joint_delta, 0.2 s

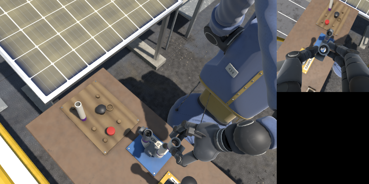R joints 155 -7 -129 97 -73 46 -44, 690 46 260, 23 -41 -88, -84 -54 3, 24, tips 0 -23 176, 15 23 178, -15 24 178. Torso joints 463. Base. Camera 946 71 939, -36 -33 -87, -77 63 8

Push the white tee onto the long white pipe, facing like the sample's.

R492511495504504490504485t500524491i500479492m500478492 B500500500
